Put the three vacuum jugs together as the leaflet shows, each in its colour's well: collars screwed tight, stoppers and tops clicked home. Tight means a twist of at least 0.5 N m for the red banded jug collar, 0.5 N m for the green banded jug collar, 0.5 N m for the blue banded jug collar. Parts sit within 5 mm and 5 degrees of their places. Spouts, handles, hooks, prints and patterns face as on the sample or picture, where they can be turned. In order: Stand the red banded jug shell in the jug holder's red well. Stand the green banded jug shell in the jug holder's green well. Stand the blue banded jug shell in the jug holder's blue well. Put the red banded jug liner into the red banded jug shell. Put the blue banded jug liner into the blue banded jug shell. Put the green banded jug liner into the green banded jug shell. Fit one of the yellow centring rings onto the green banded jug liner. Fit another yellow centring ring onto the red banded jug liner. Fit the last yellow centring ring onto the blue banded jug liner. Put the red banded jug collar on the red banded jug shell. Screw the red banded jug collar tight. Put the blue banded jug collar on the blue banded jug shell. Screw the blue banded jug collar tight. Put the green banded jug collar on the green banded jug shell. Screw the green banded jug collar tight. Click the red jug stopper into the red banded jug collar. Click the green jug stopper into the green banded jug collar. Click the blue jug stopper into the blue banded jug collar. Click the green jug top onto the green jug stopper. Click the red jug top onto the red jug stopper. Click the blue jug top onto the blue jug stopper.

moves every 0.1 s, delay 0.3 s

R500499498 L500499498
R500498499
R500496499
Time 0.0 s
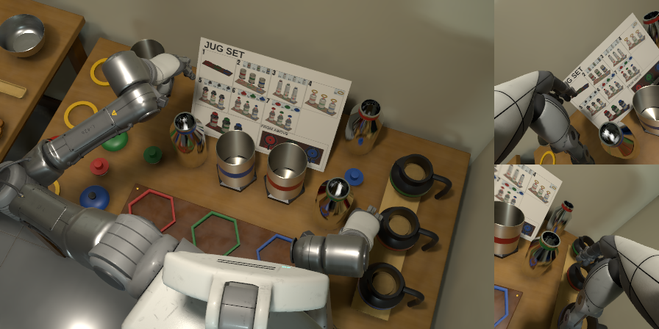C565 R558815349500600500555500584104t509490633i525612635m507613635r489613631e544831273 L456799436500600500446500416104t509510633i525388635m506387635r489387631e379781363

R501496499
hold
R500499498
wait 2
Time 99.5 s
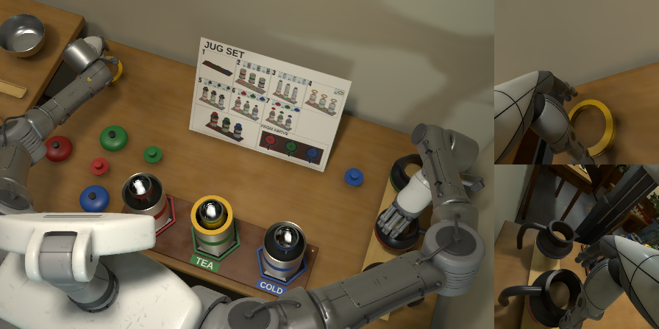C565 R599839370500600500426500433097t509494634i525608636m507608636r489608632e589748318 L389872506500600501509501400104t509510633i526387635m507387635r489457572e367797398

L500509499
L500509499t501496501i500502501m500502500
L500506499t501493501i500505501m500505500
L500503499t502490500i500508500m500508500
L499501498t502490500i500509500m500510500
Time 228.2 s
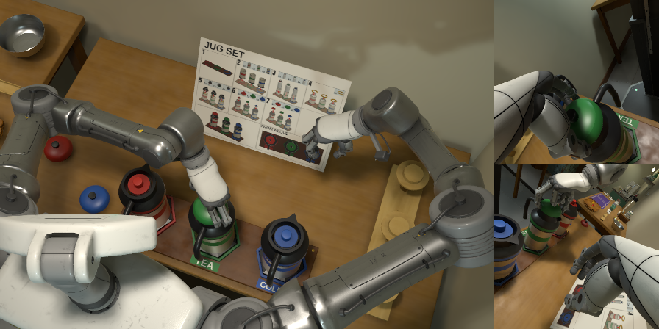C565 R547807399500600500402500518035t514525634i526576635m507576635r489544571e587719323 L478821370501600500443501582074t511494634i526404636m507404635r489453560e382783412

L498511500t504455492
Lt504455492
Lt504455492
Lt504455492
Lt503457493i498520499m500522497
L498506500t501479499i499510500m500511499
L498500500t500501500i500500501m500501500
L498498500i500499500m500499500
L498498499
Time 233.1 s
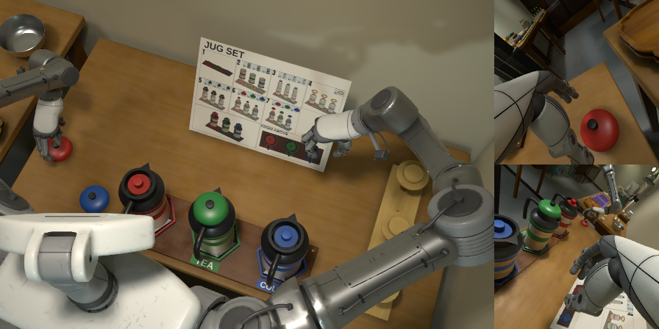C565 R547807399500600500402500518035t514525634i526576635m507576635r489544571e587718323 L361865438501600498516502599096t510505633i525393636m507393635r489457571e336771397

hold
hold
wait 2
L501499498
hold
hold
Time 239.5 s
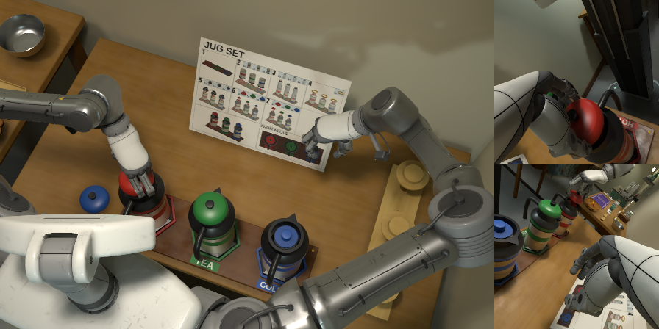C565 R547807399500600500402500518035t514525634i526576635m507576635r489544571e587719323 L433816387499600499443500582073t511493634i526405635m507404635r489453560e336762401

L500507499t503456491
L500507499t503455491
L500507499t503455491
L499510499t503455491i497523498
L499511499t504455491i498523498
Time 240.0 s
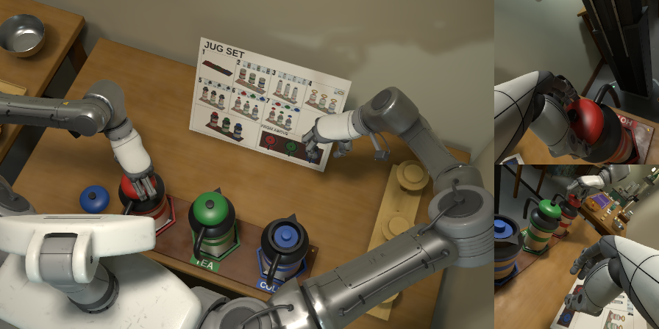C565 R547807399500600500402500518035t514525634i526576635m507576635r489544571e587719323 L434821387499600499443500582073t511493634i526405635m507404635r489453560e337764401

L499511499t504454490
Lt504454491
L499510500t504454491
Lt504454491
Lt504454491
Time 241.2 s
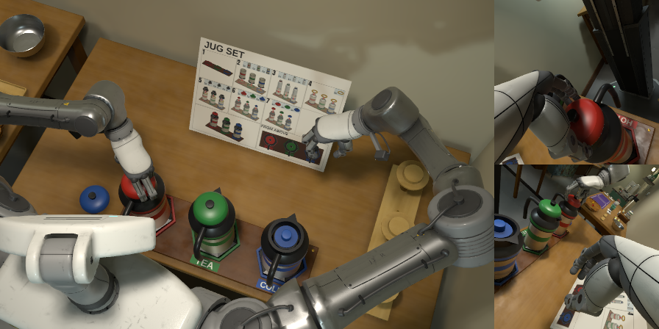C565 R547807399500600500402500518035t514525634i526576635m507576635r489544571e587719323 L434821387499600499443500582077t511496634i527403635m507402635r489453560e337765401

Lt499506500i500492500m500492501r500502505
Lt499507500i500491500m500490501
Lt499505500i499493500m500493500r500501506
Li499498500m500497500r500501506
L499496499m500501500r500501505
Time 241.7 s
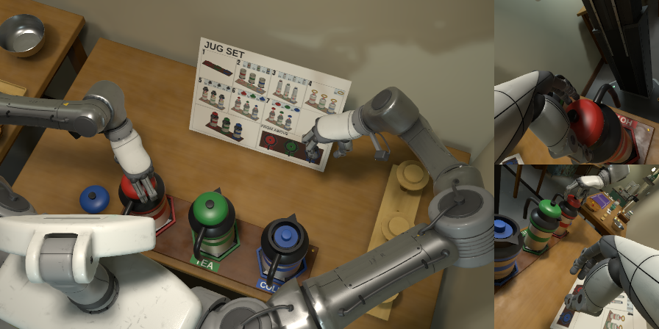C565 R547807399500600500402500518035t514525634i526576635m507576635r489544571e587719323 L434821387498600499443500582092t510503634i526395635m507394636r489455564e337764401

L498491499500501500500t500499500
L493485501500504500500t500499500
L486480503500508500500r500500501
L477481505500512500500
L468486508500516500500t500501500
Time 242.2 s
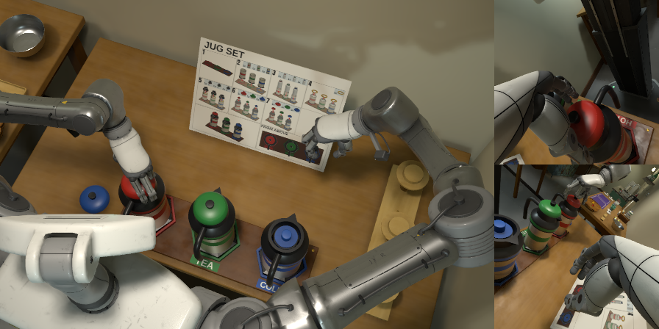C565 R547807399500600500402500518035t514525634i526576635m507576635r489544571e587719323 L432818387499600499445500584096t510504634i526393635m507393635r489456571e336762401

L462500509500519500500
L461517510499521500500
L462536509499520500500
L466551509500518500500
L470558507500516501500
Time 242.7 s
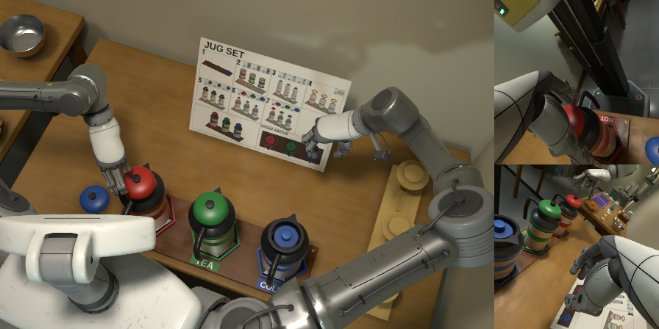C565 R547807399500600500402500518035t514525634i526576635m507576635r489544571e587719323 L416815391500600500472500596096t509505634i526393635m507393636r489456571e329753398

L473559506500515501500e504526495
L475558505500514501500e506525496
L475557505501513500500
L477552504501512500500
L481544503501510500500
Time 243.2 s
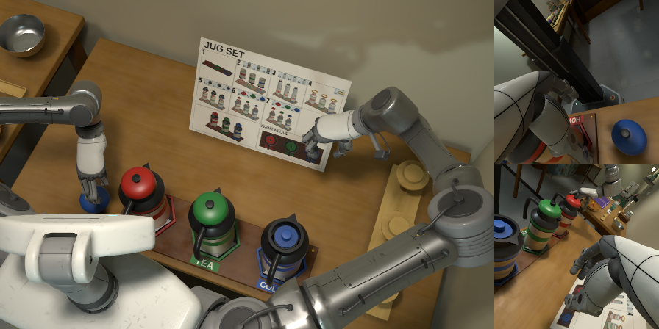C565 R547807399500600500402500518035t514525634i526576635m507576635r489544571e587719323 L401844396500600498500502600096t509505634i526393635m507393636r489456571e329764394

L486533502501508501500
L490522501501505501500
L495512500501503500500
hold
hold
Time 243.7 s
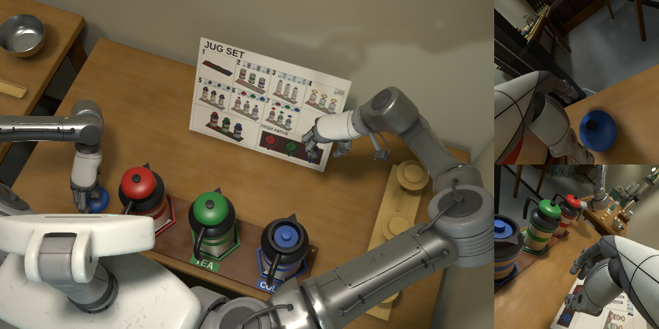C565 R547807399500600500402500518035t514525634i526576635m507576635r489544571e587719323 L392864398500600498516502599096t509505634i526393635m507393636r489456571e331774392

hold
hold
L500503499
L500507499
L500513499
L500517499t500498500i500502500m500501500
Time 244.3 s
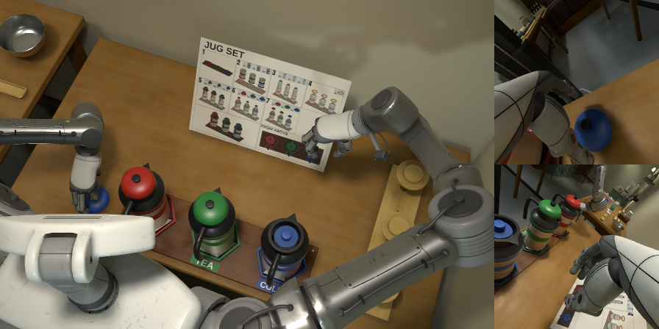C565 R547807399500600500402500518035t514525634i526576635m507576635r489544571e587719323 L392866398500600499517501598096t509505634i526393635m507393636r489456571e332774391

L500521499t501494500i500505500m500505500
L500521499t501491500i500508500m500508500
L500517499t502490500i500509500m500510500
L499510499t502490500i500510500m500510500
L500504499t502490500i500510500m500511500
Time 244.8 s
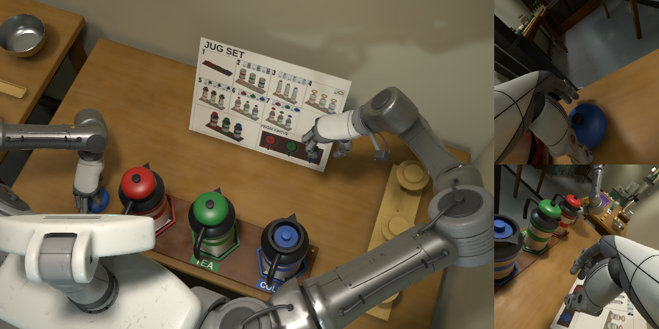C565 R547807399500600500402500518035t514525634i526576635m507576635r489544571e587719323 L392876398500600499517502598085t510499634i525399636m507398635r489456571e335780390

L500502499t500491500i500503500m500503499
Lt502473499i499509501m500509499r500500497
Lt503457493i498517499m500517497
Lt504454492i498521499m500521497r500500497
Lt504455491i498524498m500523496r500500497
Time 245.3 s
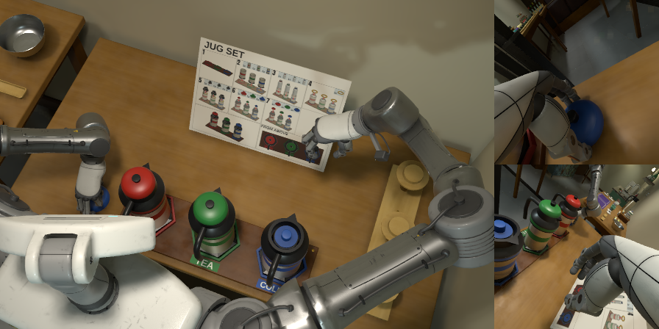C565 R547807399500600500402500518035t514525634i526576635m507576635r489544571e587719323 L392878398500600499517501598075t511494633i526404635m507403635r489456571e335782390

L499500499t504455491r500500497
L501496498t504455491r500500497
L503489498500499501500t504455490r500499497
L506476497t504455490r500499497
L509464496500498500500t504455490r500499497
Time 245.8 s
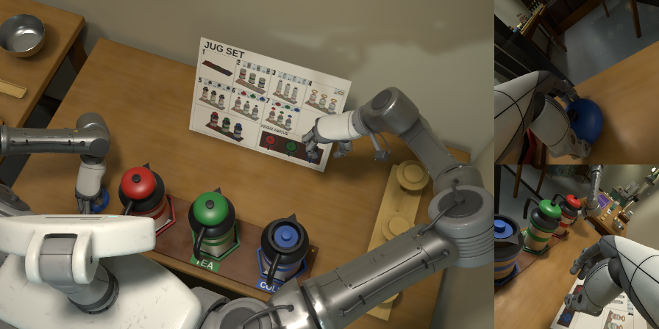C565 R547807399500600500402500518035t514525634i526576635m507576635r489544571e587719323 L392878398500600499517501598073t512493634i526404636m507403635r489456565e335782390

L512453495t504455490r500499497
L514445494499498500500t504455490
L516440494499497500500t504455490r500499499
L516438494499497500500t504455490
L516438494499497500500t504455490
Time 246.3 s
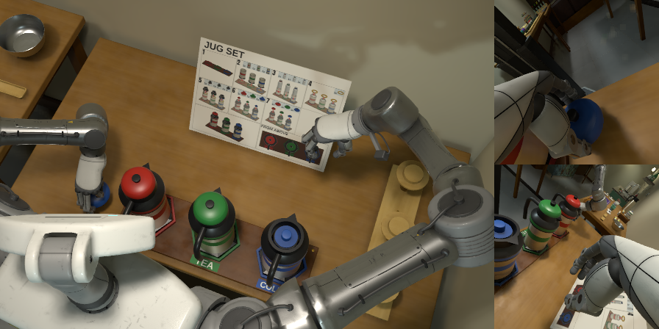C565 R547807399500600500402500518035t514525634i526576635m507576635r489544571e587719323 L397858396499600499514501599073t512492634i526404636m507403635r489454561e332772393

L517438494499497500500t504455490
L518438493499497500500t504455490
L519440493499497500500t504455490
L524447491499496500500t504455490
L530456489499495500500t504455490
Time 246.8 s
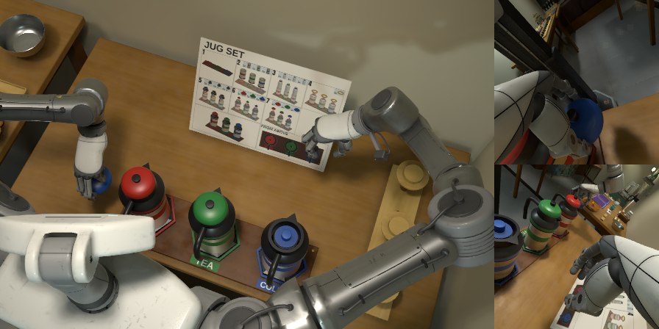C565 R547807399500600500402500518035t514525634i526576635m507576635r489544571e587719323 L406826394499600499509501600073t512492634i526404636m507403635r489454560e331757398

L539468486499493500500t504455490
L547478484500492500500t504455490e536507524
L552488482500491499500t504455490
L555495480499490499500t504455490
L558500479499490499500t504455490
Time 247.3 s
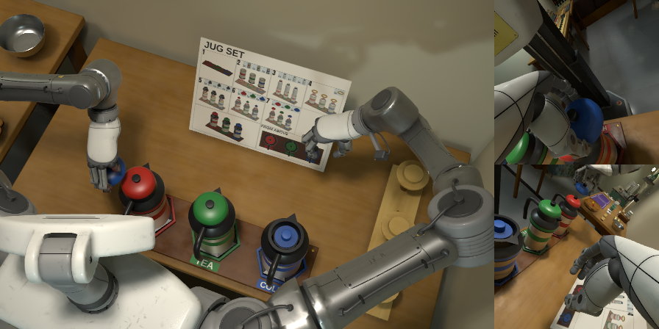C565 R547807399500600500402500518035t514525634i526576635m507576635r489544571e587719323 L423806388499600499499501600073t512492634i526404636m507403635r489454560e342753408

L560501478500490499500t504455490
L561500478500489499500t504455490
L561500478500489499500t504455490i497524498
L561500478500489498500t504455490
L561501478500489498500t504455490m500523496
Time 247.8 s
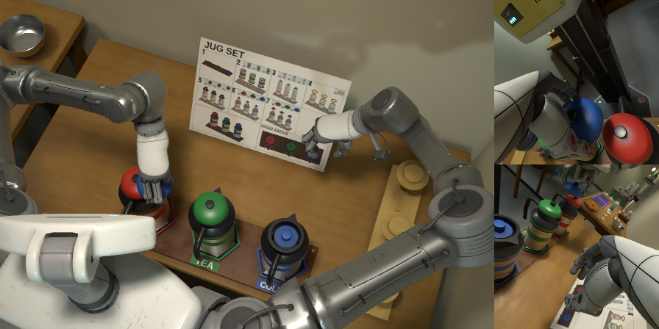C565 R547807399500600500402500518035t514525634i526576635m507576635r489544571e587719323 L453805378499600499481501598073t512492634i526404636m507403635r489454560e368764417

L560502478500489499500t504455490
L560503478500490499500t504455490
L560505478501490498500t504455490
L560508479501489498500t504455490
L558511479500489498500t504455490
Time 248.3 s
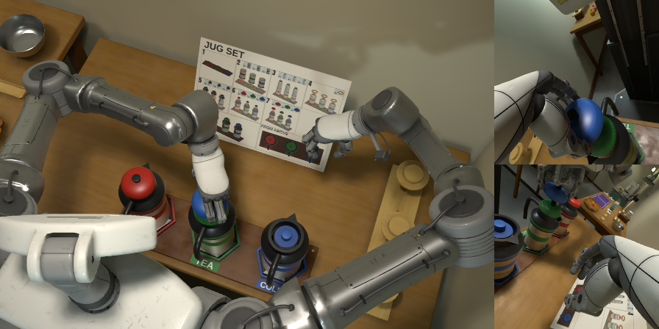C565 R547807399500600500402500518035t514525634i526576635m507576635r489544571e587719323 L485806367498600498463501593073t512492634i526404636m507403635r489454560e398771418

L555513480500490498500t503455490
L548513483501492498500t503455490
L538511486501493499500t503455490
L526508490500495499500t503455490
L516505494500497498500t503455490
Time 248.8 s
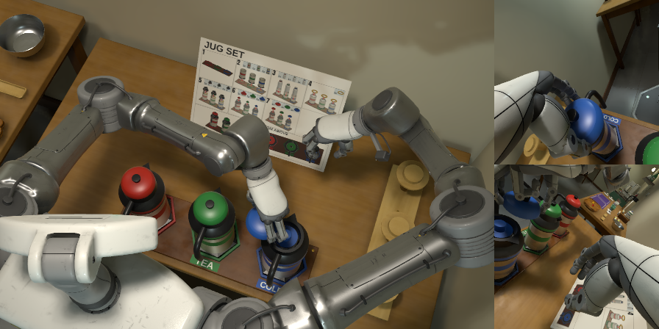C565 R547807399500600500402500518035t514525634i526576635m507576635r489544571e587718323 L514812357499600499448500585073t512492634i526404636m507403635r489454560e424776411

L507502497t503455490
Lt503455490
Lt503455490
Lt503455490
Lt503455490
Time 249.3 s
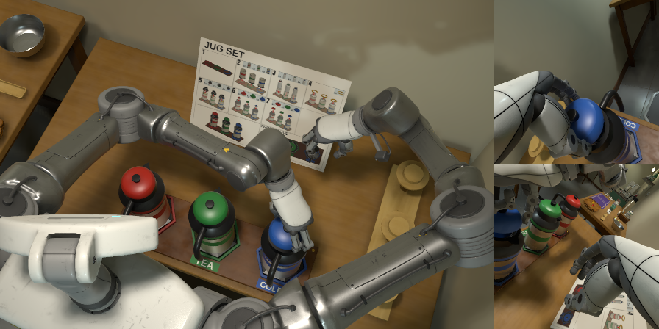C565 R547807399500600500402500518035t514525634i526576635m507576635r489544571e587718323 L523815354500600499443501582073t512492634i526404636m507403635r489454560e430778407

Lt503455490
L498499500t503455490
Lt503455490
Lt503455490
Lt503455490
Lt503455490
Lt503455490
Lt503455490
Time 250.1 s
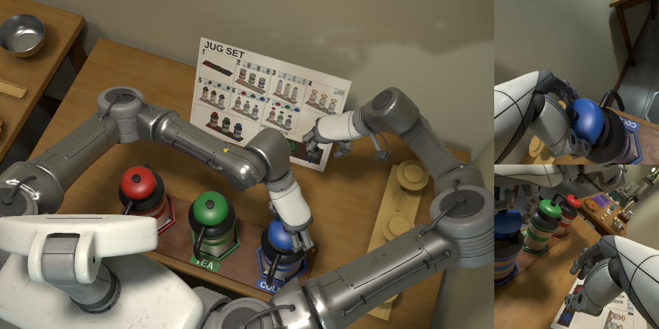C565 R547807399500600500402500518035t514525634i526576635m507576635r489544571e587719323 L523815354500600499443501582073t512492634i526404636m507403635r489454560e430778407

L498500499501500501500t503455490
L498503499t503455490
L499508499501500501500t503455490
L499511500500500501500t503455490
L498511500t503455490
L498509499t503455490
R498499499 L498508499t503455490
L499507499t503455490
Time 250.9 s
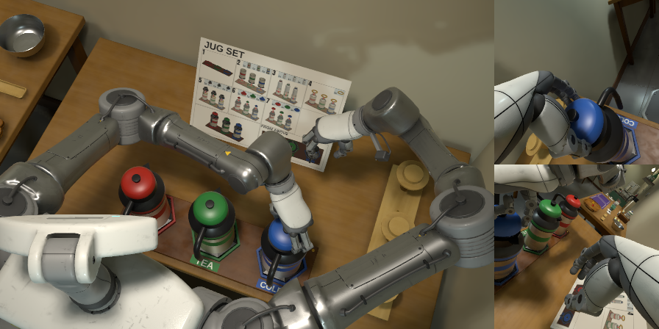C565 R547807399500600500402500518035t514525634i526576635m507576635r489544571e587719323 L523819354498600500443499582073t512492634i526404636m507403635r489454560e430779406

L499507499t503455491
L498509500t503455490m500523497
L498511500t503455490
Lt504454490i498523498m499522496
L498510500t504454490
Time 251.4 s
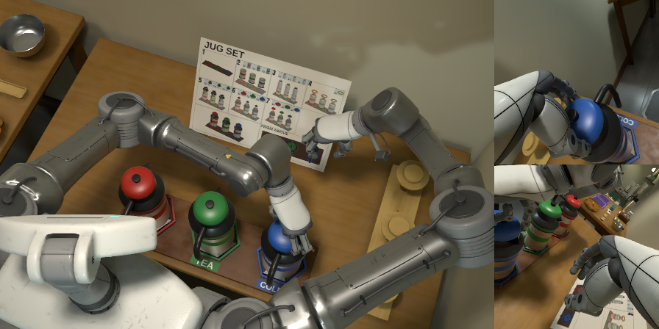C565 R547807399500600500402500518035t514525634i526576635m507576635r489544571e587719323 L523821354499600499443500582073t511493634i526405635m507404635r489454560e430781406

Lt504454490
Lt504454491m500522497
Lt504454491
L498506500t501476498i499511500m500511499
L498500500t500499500i500500501m499500500
L498498500t500501500i500499500m499500500
L498498500m500500501
Lt500501500i500500499m501500500
